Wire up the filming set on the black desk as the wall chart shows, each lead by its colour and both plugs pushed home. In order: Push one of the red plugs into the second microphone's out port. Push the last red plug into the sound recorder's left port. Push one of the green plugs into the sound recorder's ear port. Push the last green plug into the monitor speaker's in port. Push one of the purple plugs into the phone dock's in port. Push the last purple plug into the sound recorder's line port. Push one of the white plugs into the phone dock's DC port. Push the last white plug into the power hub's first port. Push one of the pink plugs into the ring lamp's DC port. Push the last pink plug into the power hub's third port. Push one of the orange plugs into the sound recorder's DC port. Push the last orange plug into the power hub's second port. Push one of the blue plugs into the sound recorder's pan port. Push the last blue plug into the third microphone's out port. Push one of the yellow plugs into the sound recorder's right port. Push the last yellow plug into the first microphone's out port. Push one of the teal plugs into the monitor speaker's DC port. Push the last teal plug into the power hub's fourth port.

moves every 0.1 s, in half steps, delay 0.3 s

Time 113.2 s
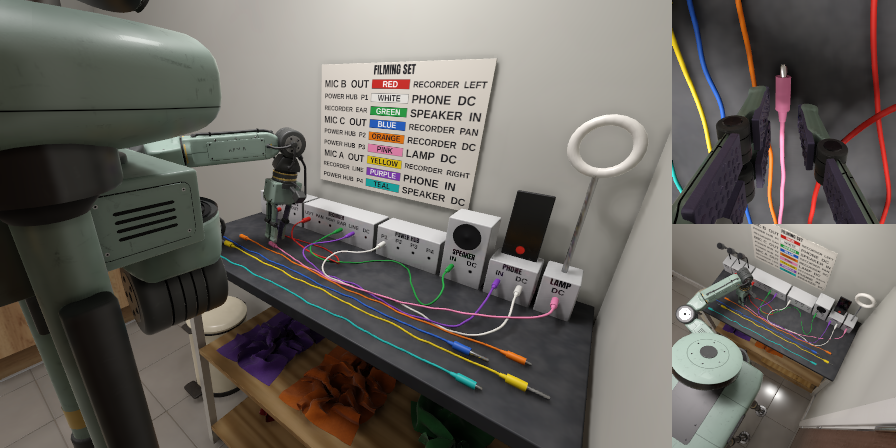C522 R461591453484599495572515568020e392539414

R496516498
R499508498
hold
hold
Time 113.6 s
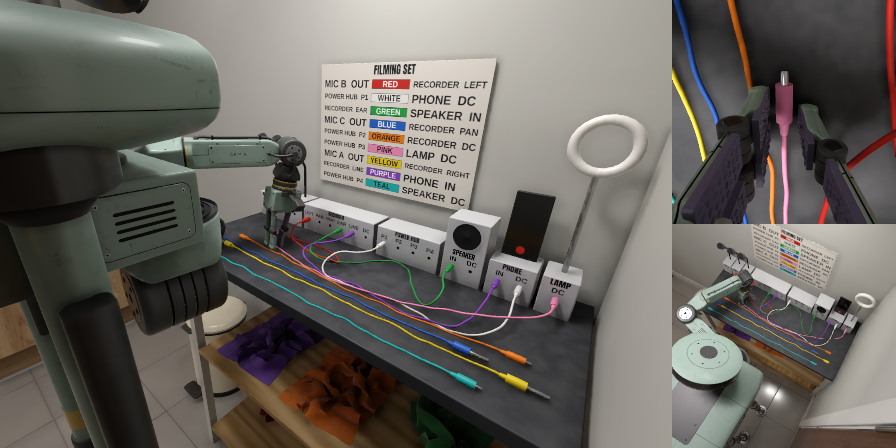C522 R460597453482598493573518566020e392537414

R500506500499500498480
hold
hold
hold
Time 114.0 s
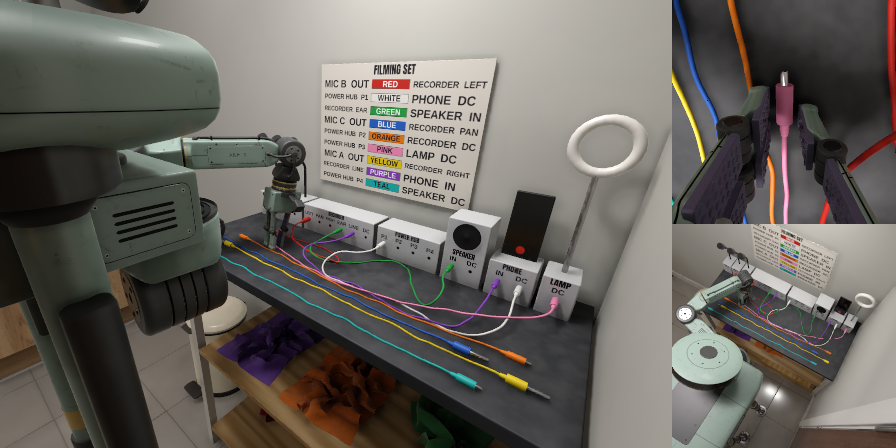C522 R460597453482598494573517566019e392538413

hold
hold
hold
hold
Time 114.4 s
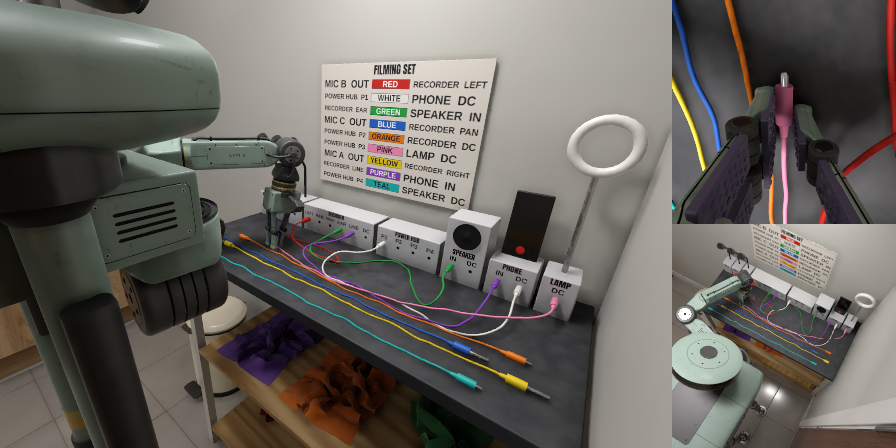C522 R460597453483598494573517566011e391538413

R503486500
R507466499498502501500
R516446497500514500500
R522440492500524497500
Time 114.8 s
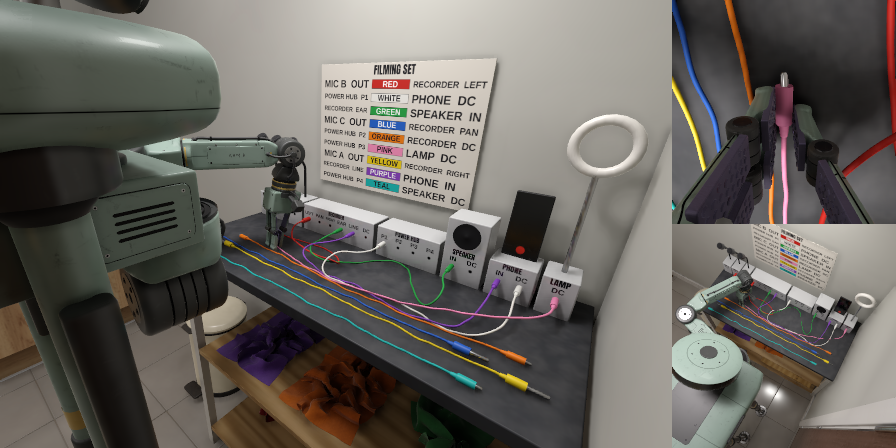C522 R460597453483598494573517566011e391538413

R527444489501532494500e510480500
R526452487501536494500e510482500
R526456487499538496500
R527456486499536496500
